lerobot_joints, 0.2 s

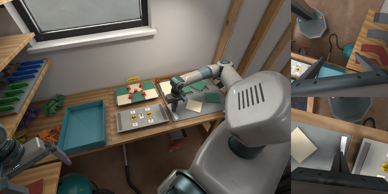R joints 76 55 -85 129 -100 90 -84, 466 -256 26, 0 0 -100, 39 92 0, 3. L joints -5 120 16 112 121 -88 27, 435 479 315, 0 0 -100, 0 100 0, 128. Torso joints 609. Base. Camera 88 289 817, 56 -43 -70, -65 -75 -6
{"right_j1.pos": 76.5, "right_j2.pos": 54.5, "right_j3.pos": -85.3, "right_j4.pos": 128.5, "right_j5.pos": -100.1, "right_j6.pos": 90.1, "right_j7.pos": -83.6, "right_grip.pos": 2, "left_j1.pos": -4.6, "left_j2.pos": 119.7, "left_j3.pos": 16.1, "left_j4.pos": 112.3, "left_j5.pos": 121.2, "left_j6.pos": -87.9, "left_j7.pos": 27.0, "left_grip.pos": 100, "t1.pos": 609.0, "forward.pos": 0.0, "left.pos": 0.0, "turn_left.pos": 0.0}

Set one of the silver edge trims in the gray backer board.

{"right_j1.pos": 79.0, "right_j2.pos": 54.7, "right_j3.pos": -83.7, "right_j4.pos": 129.2, "right_j5.pos": -96.8, "right_j6.pos": 92.0, "right_j7.pos": -83.3, "right_grip.pos": 0, "left_j1.pos": -4.6, "left_j2.pos": 119.7, "left_j3.pos": 16.0, "left_j4.pos": 112.3, "left_j5.pos": 121.2, "left_j6.pos": -87.9, "left_j7.pos": 27.0, "left_grip.pos": 100, "t1.pos": 609.1, "forward.pos": 0.0, "left.pos": 0.0, "turn_left.pos": 0.0}
